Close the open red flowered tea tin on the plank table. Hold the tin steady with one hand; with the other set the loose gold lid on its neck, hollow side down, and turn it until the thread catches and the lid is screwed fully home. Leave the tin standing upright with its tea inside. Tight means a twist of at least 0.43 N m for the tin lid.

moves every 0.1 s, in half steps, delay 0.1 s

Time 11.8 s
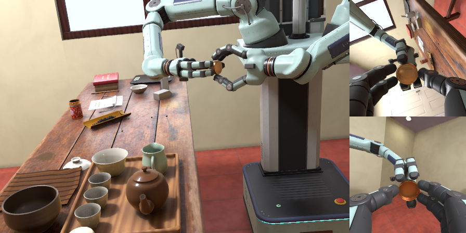C519 R525572572576491436435492424037t500470677i515530678m485530678e479533693 L530572567424509564487595472042t500532677i515468678m485468678e660532549

Lt500499500i500506500m500505500
Lt500493498i500505499m500505499
Lt500481493i500513496m500513496
Lt500469487i500521492m500521492
Rt500509498i500493498m500492498 Lt500468486i500523491m500523491
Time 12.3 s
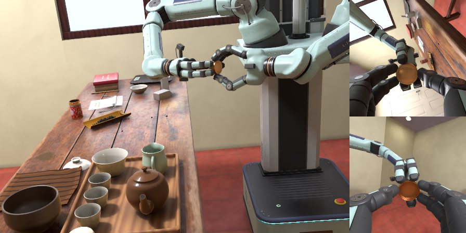C519 R525572572576491436435492424037t500470677i515530678m485530678e479533693 L530572567424509564487595472036t500530676i515471678m485471678e660532549

Rt500503499i500498499m500497499 Lt500468487i500524492m500524492
R498500502t500499500i500501500m500501500 Li500524492
hold
R498500502i500501500m500501500
R494502506t500499500i500501500m500501500
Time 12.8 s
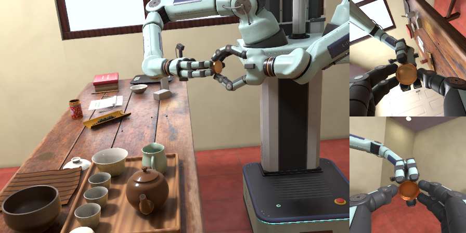C519 R525572572576491436435492424041t500468677i515531678m485532679e479533693 L530572567424509564487595472036t500529676i515471678m485471678e660532549

R486502514502502500500t500497500i500503500m500503500
R470504526502506500500t500493500i500507500m500506500e510484520
R460506531502508500500t500490500i500509500m500509500
R472506522t500489500i500511500m500511500 Le508512500
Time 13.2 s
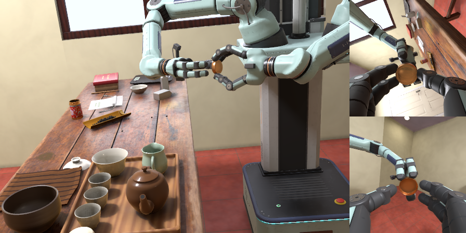C519 R519573577574492433432493427052t500462677i515537678m485537679e481530697 L530572567424509564487595472036t500529676i515471678m485471678e660531549

R490502506500502498500t500490500i500510500m500510500 Le510532498
Le512538498
R502498500500500500500 Le514538500
Ri500501500 Le514538502
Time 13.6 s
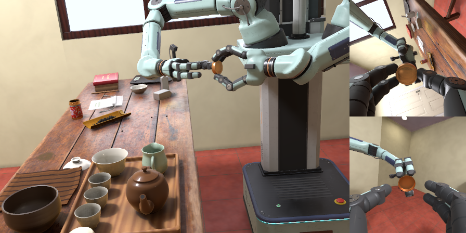C519 R518574578573492432432494427070t500453677i515546678m485546679e481531698 L530572567424509564487595472036t500529676i515471678m485471678e662537549

R500500500 Le512540504
Le508538504
Le506536504
Le506538506
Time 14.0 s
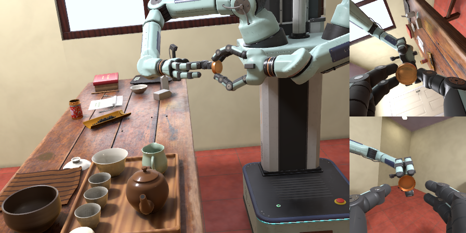C519 R518574578573492432432494427072t500453677i515546678m485547679e481530698 L530572567424509564487595472036t500529676i515471678m485471678e665547550

Le508540508
Le504538508
Le504540510
Le500538510
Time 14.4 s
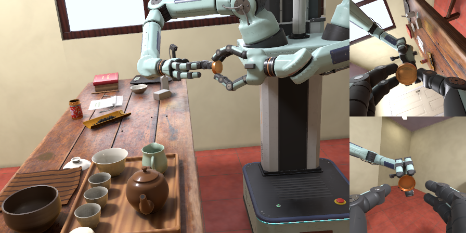C519 R518574578573492432432494427072t500453677i515546678m485547679e481530698 L530572567424509564487595472036t500529676i515471678m485471678e666555552

R488502508502506500500 L500500500502500498500e504528510
R458510529504518498500 L502498502508496490500e506512502
R429518547508532496500 L502496508516492476500
R415522553510542496500 L502494512527488462500e518466486
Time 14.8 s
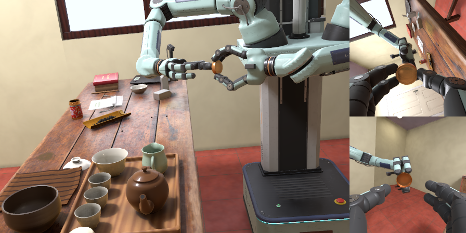C519 R509576583564494423423497436072t500453677i515546678m485547679e486529706 L530572568423511563496597478036t500529676i515471678m485471678e668557552

R415522549512544496500 L500494512535484453500
R423520545512542496500 L500496512539482447500
R431518539510540496500 L500494514541480447500
R433518537510538498500 L502494514541478447500
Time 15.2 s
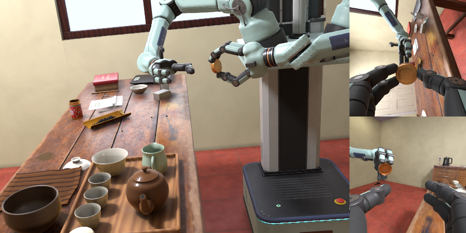C519 R491580592537500407407504463072t500453677i515546678m485547679e497527720 L530571570422523557534594507036t500529676i515471678m485471678e671544549

R431518537510540498500e545492543 L502494514543474447500e502448492
R429518539510542496500 L500492514543472447500
R429520539510542496500 L500492516547466443500
R427520539512542496500e536486527 L500492516545464445500e476352508
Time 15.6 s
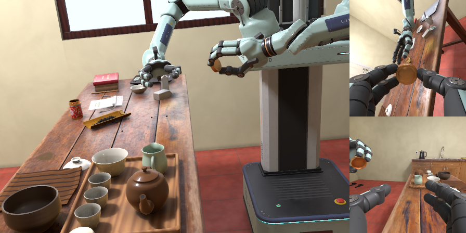C519 R477584599512506401401507489072t500453677i515546678m485547679e504526727 L530571573422535552558571539036t500529676i515471678m485471678e671534548

R427520539512542496500e530482520 L500494516545462447500e480400508
R431518537510540496500e528492520 L500492512547454445500e466360530
R436516533510538498500e534510522 L502492516553446439500e453344543
R440516531510536498500e532516520 L500488520555438435500e465386535
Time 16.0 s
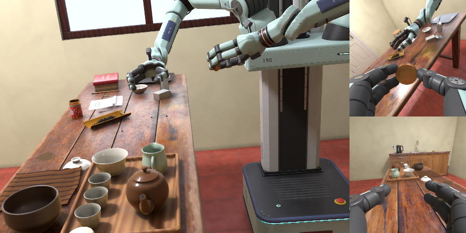C519 R459589608479515403403509522072t500452677i515546678m485547679e513525733 L530570576425550543559523577036t500529676i515471678m485471678e664501552

R442516531508534498500e528520518 L498488518551440443500e445366565
R452512521508528498500e522522514 L500494518557430441500e431356585
R460510519506524498500e520526512 L496486520557420439500
R464510519504520498500e524534514 L496486522549426449500
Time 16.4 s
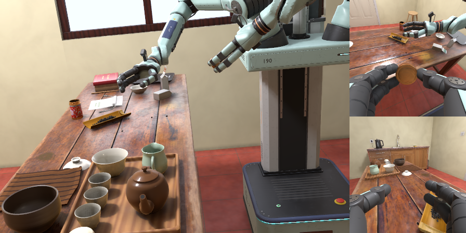C519 R448592613460520411410509542072t500452677i515546678m485547679e517528736 L530569580431565531518474595036t500529676i515471678m485471678e653476566

R470508516506518498500e526544512 L500492516541434459500
R472506514506518500500e526540512 L502494512535440465500
R474508514504516498500e518532508 L498496514528446470500
R474506512502514498500e506518502 L498494514524450476500
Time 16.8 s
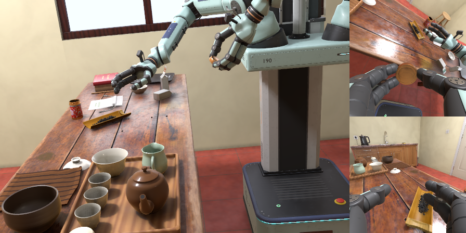C519 R441594617449524417416509554072t500452677i515546678m485547679e521535738 L530567583438575521467451580036t500529676i515471678m485471678e641460585

R476506510504514498500e496502498 L500496512522452478500
R474504514504516500500e476470488 L500496512522448476500
R470508516504518498500e454436477 L498496516524444476500
R466512518506520498500e446430469 L498496516524440478500e471484558
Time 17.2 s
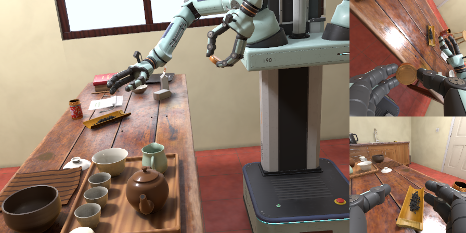C519 R435595619441526424423508563072t500452677i515546678m485547679e517530736 L529566585444582512432447551036t500529676i515471678m485471678e632453602

R464512517506522498500e447436463 L500498514522436478500e452484609
R462508519506524498500e443434455 L500494512524428478500e438486639
R454510523508526498500e439436445 L494488520524418480500
R446514527510530498500e443450445 L494488520522414480500
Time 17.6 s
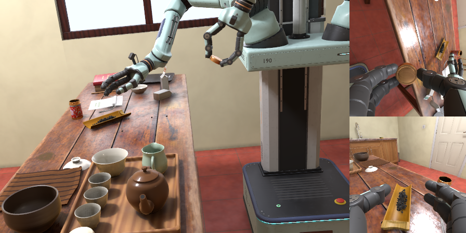C519 R426598624429530436434506575072t500452677i515546678m485547679e505518727 L529566588452588503412452507036t500529676i515471678m485471678e623451623

R442514525510532498500e447470445 L498492518520416482500
R438516527510536496500e449478445 L498494516518424486500
R436518529510536496500e449480441 L498498514514432488500
R450512521508528498500 L498498510510448492500
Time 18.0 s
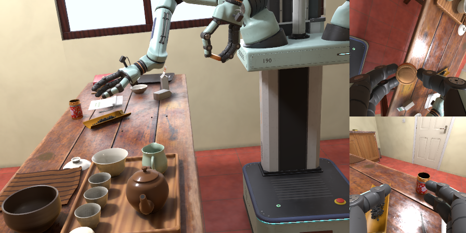C519 R412602630417536457455501589072t500452677i515546678m485547679e495512716 L529565591464593492420464452036t500529676i515471678m485471678e612455647

R466506514504520498500 L498498508506466494500e483516538
R484504508502512498500 L502500504502484496500
hold
L500502500500500500500
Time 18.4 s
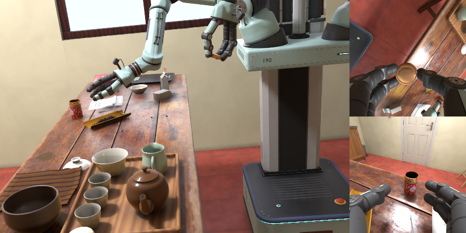C519 R408603633414537466463500593072t500452677i515546678m485547679e491511711 L529565592468594489428468439036t500529676i515471678m485471678e610458653

L500500500
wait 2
Lt500470488i500525491m500525491
R500498498
hold
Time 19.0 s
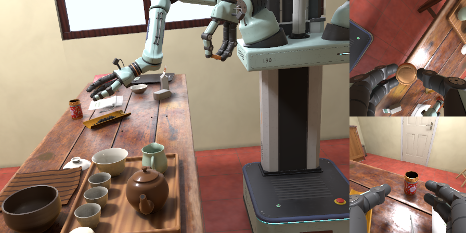C519 R408603632414537466463500593072t500452677i515546678m485547679e491511711 L529565592468594489428468439036t500529676i515471678m485471678e610458652

hold
hold
R492504500
R478512500
R462526495
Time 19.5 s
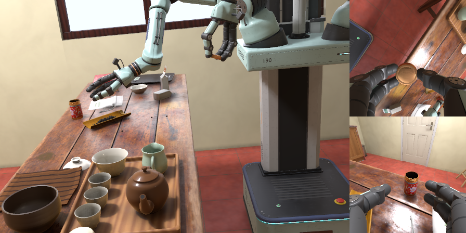C519 R406604632414537466463500593072t500452677i515546678m485547679e490513710 L529565592468594489428468439036t500529676i515471678m485471678e610458652

R450536491
R446542487e480552482
R448542485e478552476
R456536485e476530468
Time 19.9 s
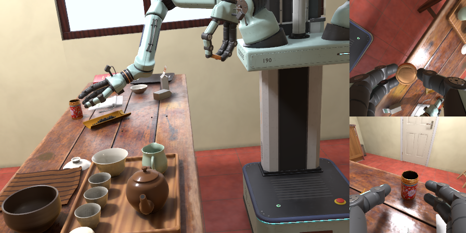C519 R396612630414537466463500593072t500452677i515546678m485547679e486523706 L529565592468594489428468439036t500529676i515471678m485471678e610457652

R464528485e473512458
R476516490
R486506494
R496506500
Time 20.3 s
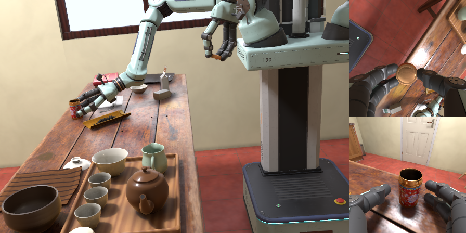C519 R389617627414537466463500593072t500452677i515546678m485547679e482525700 L529565592468594489428468439036t500529676i515471678m485471678e610457652

hold
hold
R500498500
Rt500502500i500498500m500498500
Rt500505500i500495500m500495500
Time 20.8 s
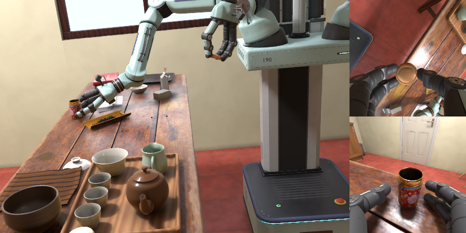C519 R388617627414537466463500593071t500453677i515546678m485547679e482525700 L529565592468594489428468439036t500529676i515471678m485471678e610457652

hold
Rt500505500i500495500m500495500
Rt500506500i500495500m500494500
Ri500495500m500494500
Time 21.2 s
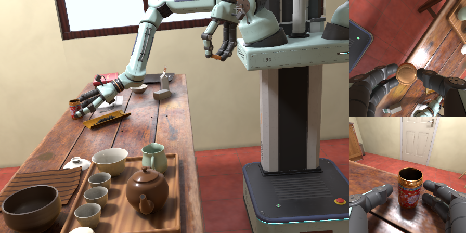C519 R388617627414537466463500593062t500458677i515541678m485542679e482525700 L529565592468594489428468439036t500529676i515471678m485471678e610457652

Rt500506500i500494500m500494500
Rt500506500i500494500m500494500
Rt500506499i500494499m500494499
Rt500506499i500494499m500494499
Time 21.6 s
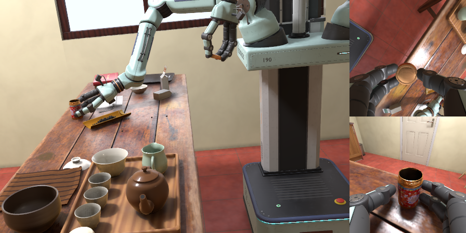C519 R388617627414537466463500593048t500465677i515535679m485535679e482525700 L529565592468594489428468439036t500529676i515471678m485471678e610457652

Rt500506500i500494500m500499500
Rt500500501
Rt500505499i500497499m500495499
Rt500516494i500488496m500485496
Rt500528489i500479493m500477493
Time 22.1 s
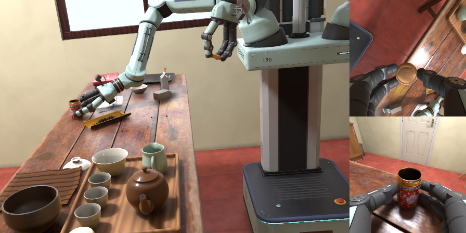C519 R388617627414537466463500593040t500469677i515531678m485532678e482525700 L529565592468594489428468439036t500529676i515471678m485471678e610457652

Rt500530487i500477492m500476492
R500498500t500530488i500476492m500475492
R500492500
R502482500i500475492
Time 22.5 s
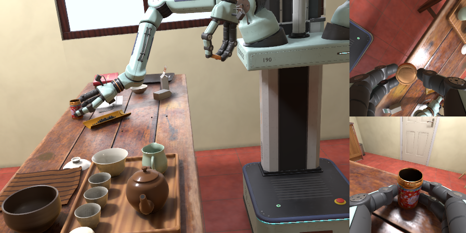C519 R388617627414537466463500593038t500471676i515531678m485532678e482525700 L529565592468594489428468439036t500529676i515471678m485471678e610457652

R506470498500498500500
R512462496500496500500
R530460492500490500500
R550462487500484500500
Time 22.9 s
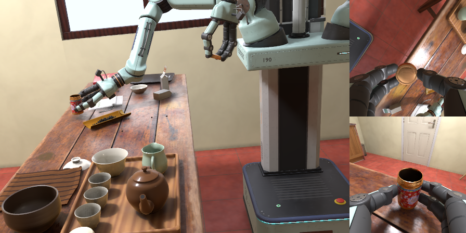C519 R391610626415538463460500592038t500471676i515531678m485532678e484517701 L529565592468594489428468439036t500529676i515471678m485471678e610457652

R574470479500478500500e531474542
R592480473500472500500e537486551
R602486471498468500500
R604486470498466502500
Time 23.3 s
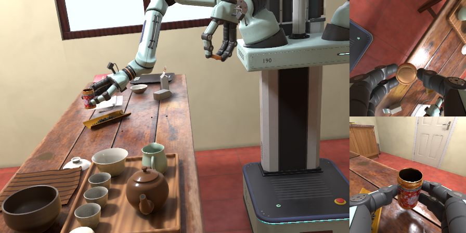C519 R410605621424538448444500583038t500471676i515531678m485532678e490513710 L529565592468594489428468439036t500529676i515471678m485471678e610458652

R606488470500464502500
R608488468500464500500e541504547
R608490468498464500500
R608490468498466500500
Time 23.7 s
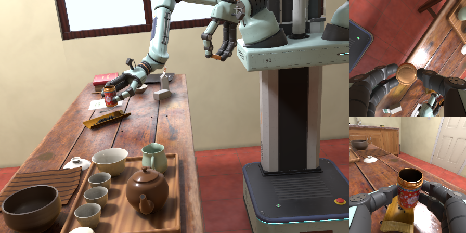C519 R434603614439538430425500566038t500471676i515531678m485532678e498512720 L529565592468594489428468439036t500529676i515471678m485471678e610458652

R606488468500466500500e537512537
R606488468500464500500e539514539
R606490468498464500500e535518535
R606490468498464500500e534524530
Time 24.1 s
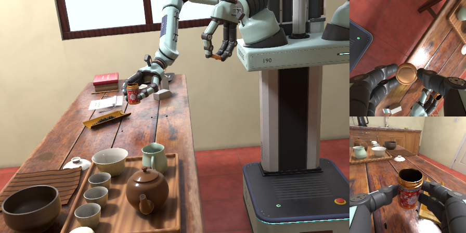C519 R457600607458537417411499545038t500471676i515531678m485532678e506514727 L529565592468594489428468439036t500529676i515471678m485471678e610458652

R609490466500464498500e530520526
R609490466500464498500
R607490466500466500500
R607490466500466500500
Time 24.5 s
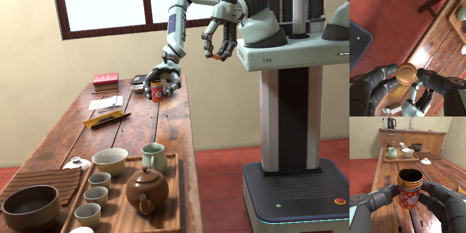C519 R480598600480538410402499522038t500471676i515531678m485532678e510516730 L529565592468594489428468439036t500529676i515471678m485471678e610458652

R609490464500464500500 L492502500
R607490464500466498500 L482506498502500498500
R594490469500468498500e457468453 L464510497504500494500
R580492473500472500500e459472455 L452514499506502492500
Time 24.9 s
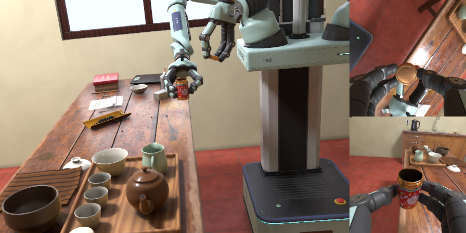C519 R503596593502538407400500498038t500471676i515531678m485532678e504511724 L525566592470595490427470438036t500529676i515471678m485471678e606461651

R558494479500480500500 L446516501506502492500
R538496487500488498500 L448516499506500492500
R518498494 L460512499506500494500
R506498498500496500500 L474508500504502496500
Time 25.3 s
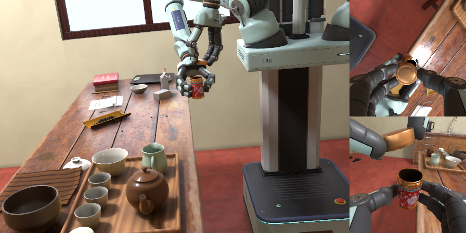C519 R512595591511538408401500488038t500471676i515531678m485532678e500509720 L515569592476597495425478438036t500529676i515471678m485471678e598472646

R502498498 L488504500
hold
hold
L502498500
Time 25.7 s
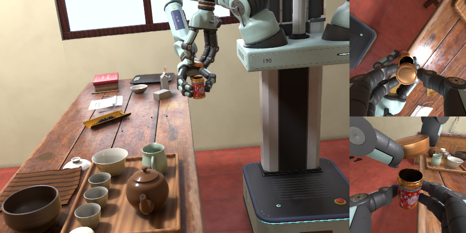C519 R512595590512538408401500487038t500471676i515531678m485532678e499509719 L513570592476597496424479438036t500529676i515471678m485471678e597474645

hold
hold
L500510498
L500520494
